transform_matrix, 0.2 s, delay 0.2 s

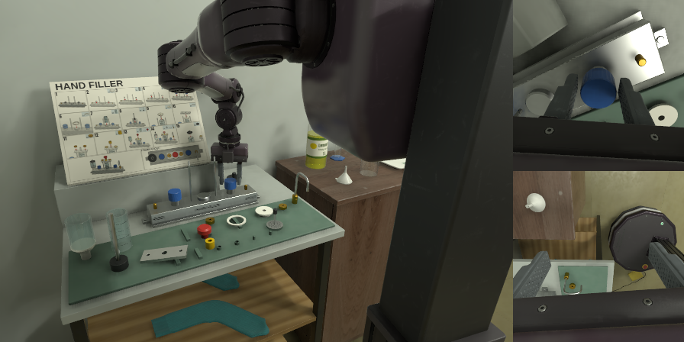R 420 -332 362, -1 0 -100, -96 -26 1, 110. L 574 153 79, 0 0 -100, -38 -93 0, 45. Camera -404 382 531, 88 -28 -39, -31 -95 1
right matrix: 0.262 -0.965 -0.007 0.420 -0.965 -0.263 0.005 -0.332 -0.006 0.006 -1.000 0.362; gripper: 0.110
left matrix: 0.927 -0.375 -0.003 0.574 -0.375 -0.927 0.005 0.153 -0.005 -0.003 -1.000 0.079; gripper: 0.045

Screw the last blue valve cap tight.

right matrix: 0.263 -0.965 -0.007 0.420 -0.965 -0.263 0.004 -0.332 -0.006 0.006 -1.000 0.362
left matrix: 0.927 -0.374 -0.002 0.575 -0.374 -0.927 -0.002 0.152 -0.001 0.002 -1.000 0.079; gripper: 0.027
